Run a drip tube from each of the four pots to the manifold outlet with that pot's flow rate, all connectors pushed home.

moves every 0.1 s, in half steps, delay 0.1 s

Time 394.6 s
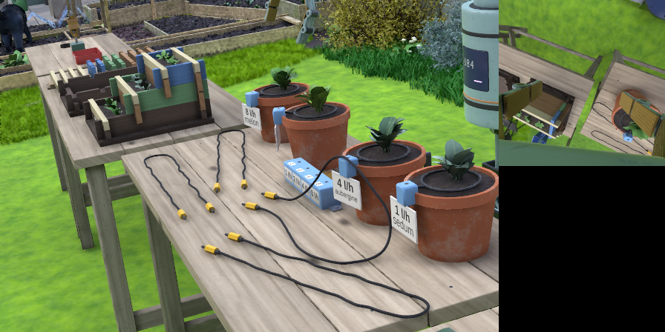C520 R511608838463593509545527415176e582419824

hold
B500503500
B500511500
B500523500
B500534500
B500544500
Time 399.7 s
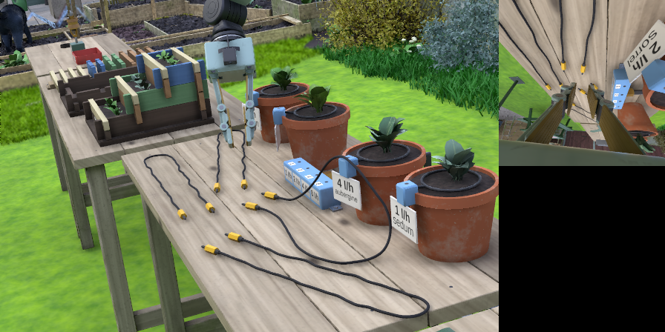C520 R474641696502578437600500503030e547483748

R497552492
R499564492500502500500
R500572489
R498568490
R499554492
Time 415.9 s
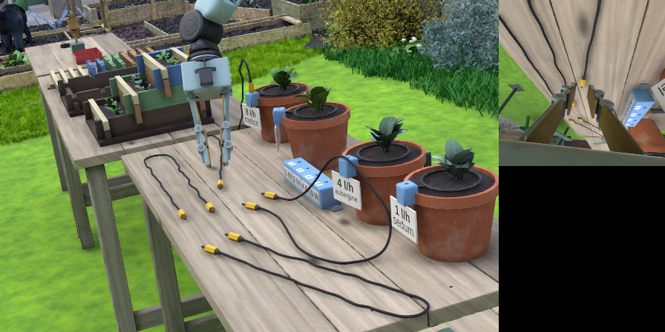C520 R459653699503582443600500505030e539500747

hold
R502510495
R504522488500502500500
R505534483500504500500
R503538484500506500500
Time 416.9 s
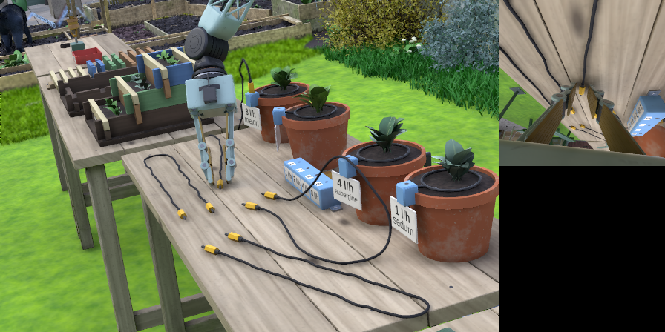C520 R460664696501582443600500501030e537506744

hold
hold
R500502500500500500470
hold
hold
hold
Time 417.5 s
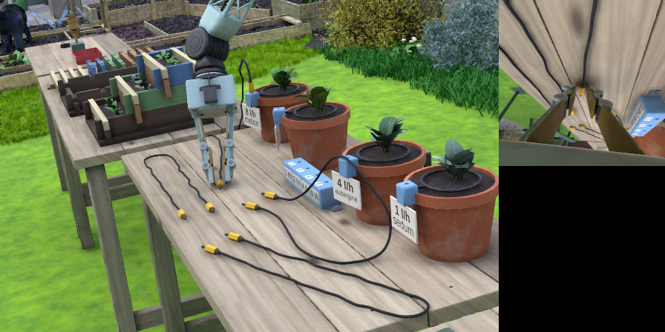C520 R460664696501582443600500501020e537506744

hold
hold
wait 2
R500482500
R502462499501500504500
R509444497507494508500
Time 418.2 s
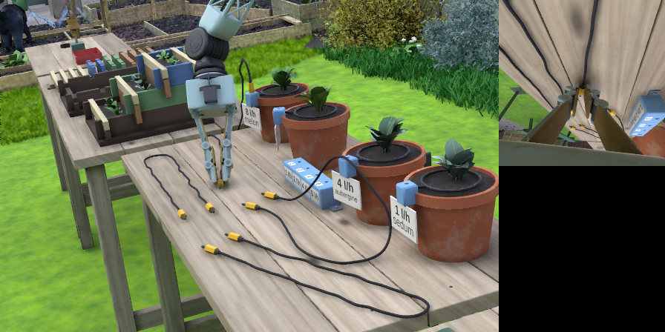C520 R460663695501582442600500501013e537505744

R518438491513488512500
R525452487520482514500
R531470485523476517500
R529484485525476516500
R529488485525476516500
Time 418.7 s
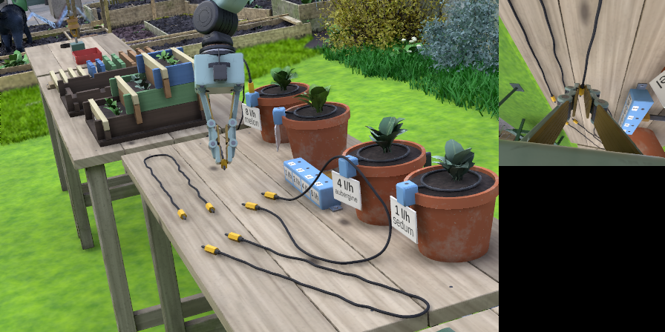C520 R465650693496588452598512514013e545486738

R527490486523474517500
R527492486523474517500
R528492488523474517500
R527492486521474518500
R527494486521474516500
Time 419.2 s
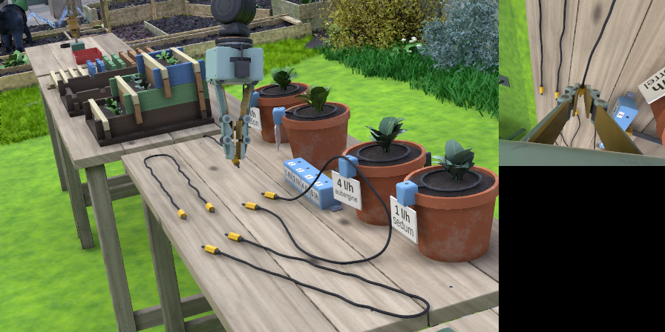C520 R472647690489594469589523540013e553474726

R528492488521472516500
R527492486521472516500
R527494486519472517500
R527494486517472517500
R528494488517472517500
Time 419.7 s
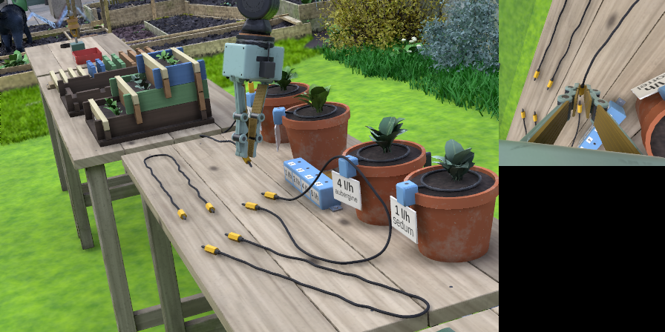C520 R479646686479596482571528565013e560466716

R528494488516472515500
R529494487516470515500
R530494489516470515500
R529494487514470516500
R530496489514470514500
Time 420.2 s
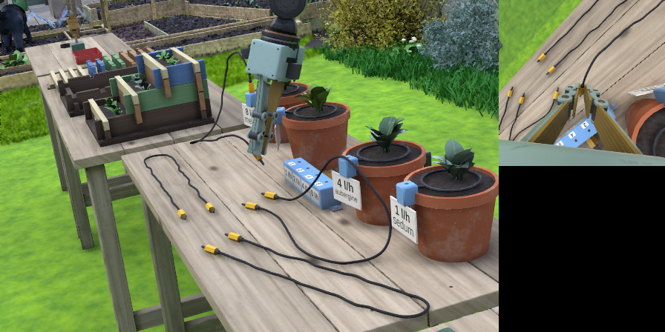C520 R486643683467594489545526586013e567459708

R532496488512470515500
R529492487510470516500
R529494487510470516500
R531494485510470516500
R530494483510468516500
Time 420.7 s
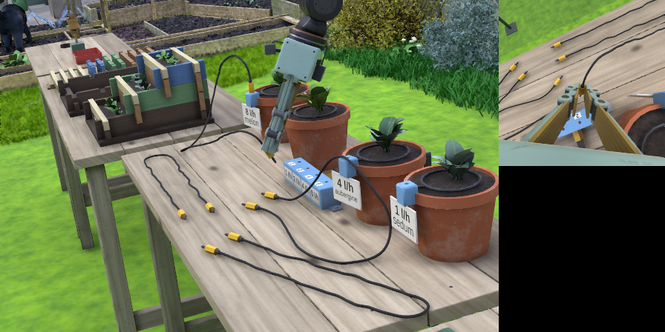C520 R495642679457589488514520597013e571456703

R531494485508468516500
R531492485505468515500
R532492482504468516500
R534494481504468516500
R536494483502468516500
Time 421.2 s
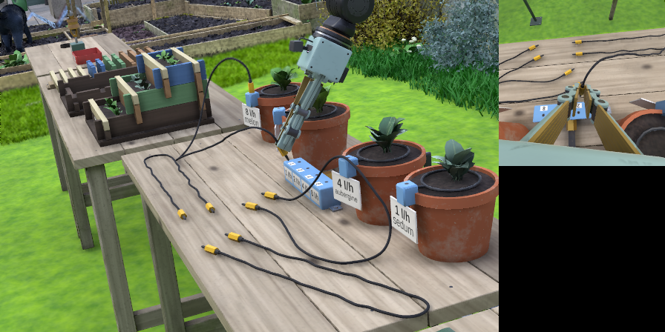C520 R503640674448583480482512598013e573455701

R536492483502468516500
R537492480500466517500
R539494479496466518500
R539494479494468519500
R539494479492468520500
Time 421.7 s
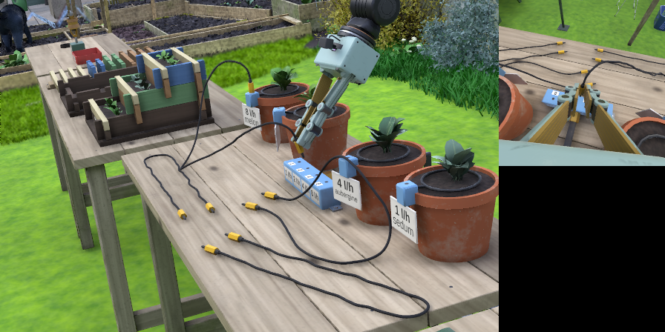C520 R514637669443574465452504588013e571457702

R543494478490468519500
R546496475487468517500
R546510468486470516500
R539524462487474511500
R519536470489482506500
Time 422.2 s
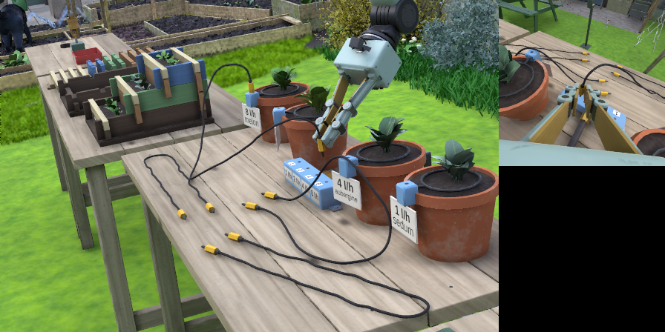C520 R526636662443562445430499571013e562467705

R499538481
R494526494
hold
hold
hold
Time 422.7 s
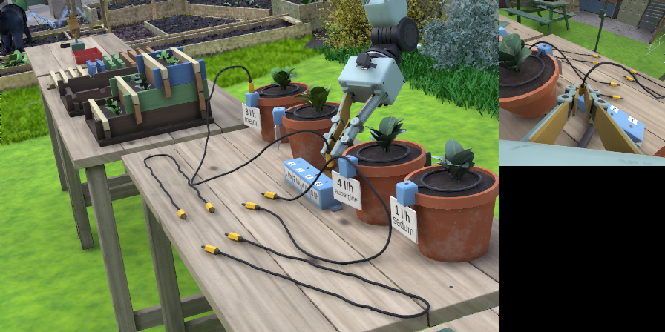C520 R528643657446557438424500565013e555478705

hold
hold
R494504494
R488508485
R488510483
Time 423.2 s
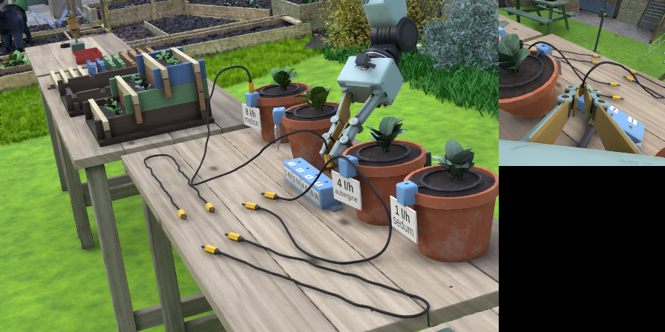C520 R527643656446557438424500566013e555478704

R489512487
R493512492
R497514497
R500512500
R500514500
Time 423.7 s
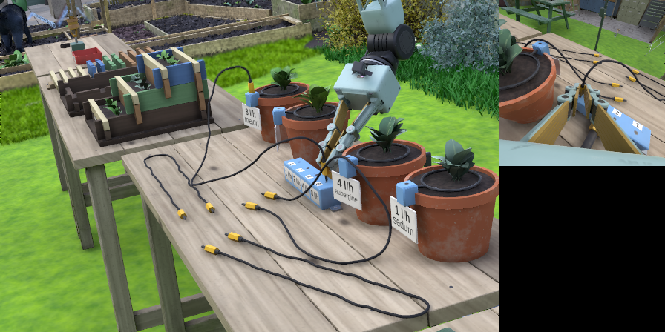C520 R525647654446557438424500566013e554481701

R500518500
R500518500
R500520500
R500520500
R498524501
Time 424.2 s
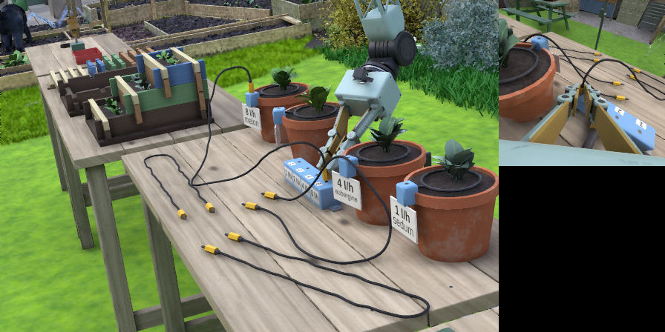C520 R525650654446556437424500566013e552486701

R497528499
hold
hold
hold
hold
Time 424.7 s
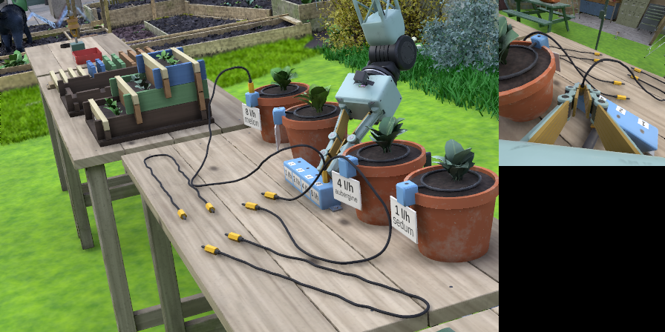C520 R525651654446555437424500565013e551489701

R500508500
R500500500
R500498500
hold
R501498502
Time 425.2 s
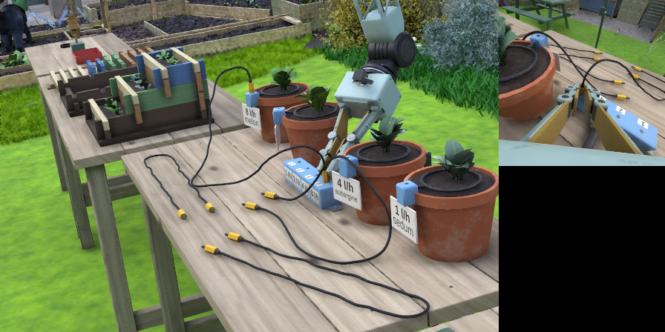C520 R525651654446557438425500566013e552486700

hold
R501498502500500500513
hold
hold
hold
hold
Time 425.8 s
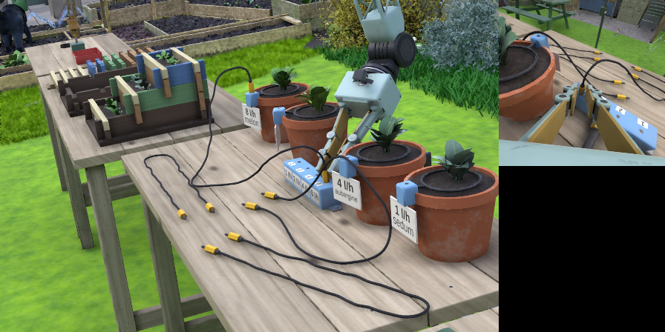C520 R525651654446557438424500566026e552486700

hold
R501498502
R505492507
R511482513
R515470518502502499500
R515458518
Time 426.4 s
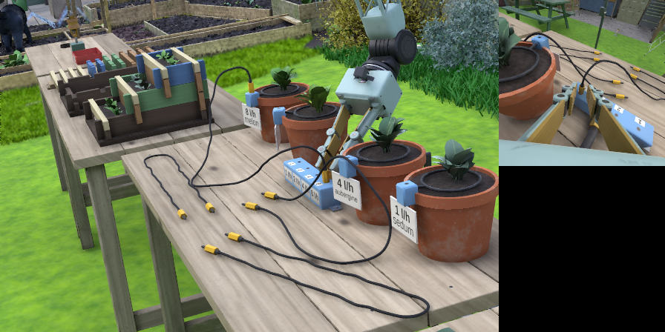C520 R526649655446557438425500566026e553484702

R508442516506496500500
R501432515511490502500
R492432507519484506500
R482440502525480506504
R471448498530478506500
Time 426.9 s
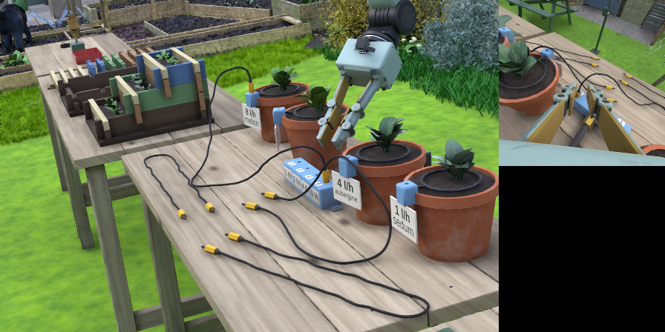C520 R527634659448561440421493561026e563464707

R469452496530478506500
R463460492530480506500
R459466492531480508500
R456472490532480507500
R454478491532482507500
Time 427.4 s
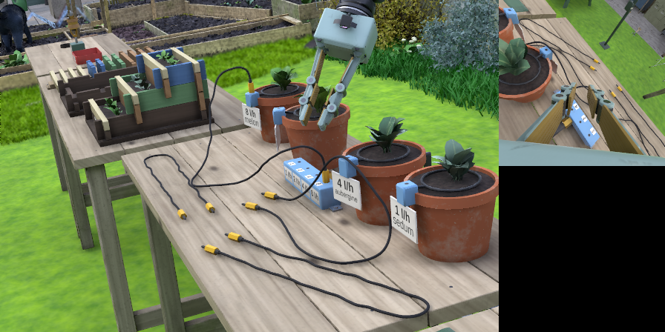C520 R518622658455573448412473539030e580444709

R452482490532482507500
R453486487532484507500
R451490488532484507500
R451492488532484507500
R451496488532486505500
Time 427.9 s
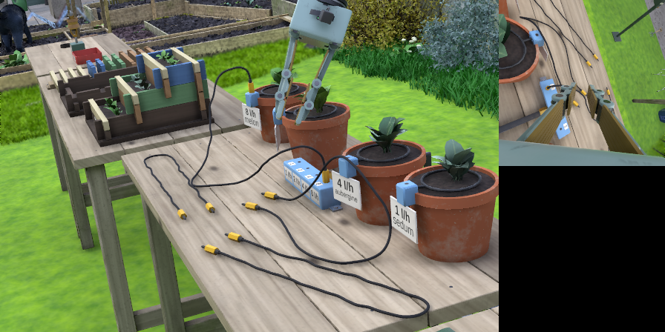C520 R505617655459584464409460512030e587440704

R450500486534486505500
R450504486534486505500
R448506487534488505500
R444506486535488502500
R448512487535488502500
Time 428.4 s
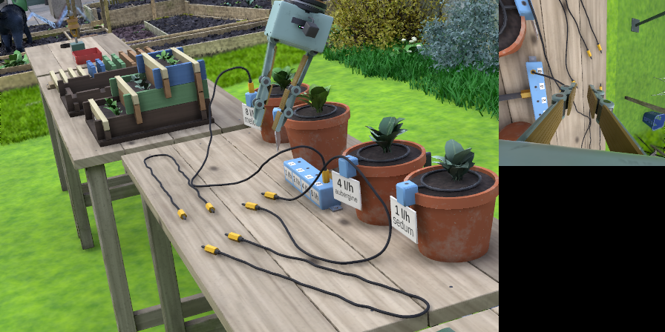C520 R493619653459590485411457485030e586444694

R457524488536490504500
R464532490536490504500
R471538489537490502500
R478544493537490502500
R485546493537490502500
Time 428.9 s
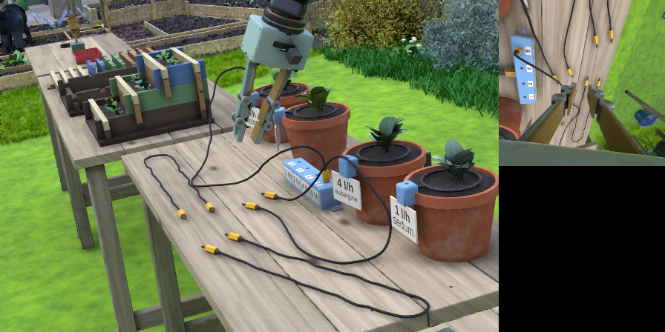C520 R482625650461591510413467463030e581457680

R490548495537492502500
R492556496538492499500
R495568498536492500500
R505584502527494499500
R518592508519496495500
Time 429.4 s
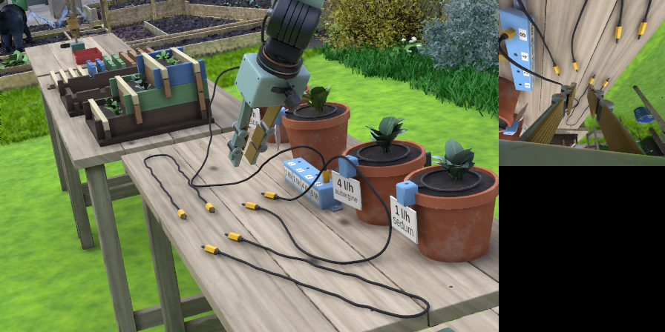C520 R479638649461585537417485447030e575478663

R536572523512498493500
R550542533508500493500
R553516536504500494500
R547506530504500494500
R539502524504500492500
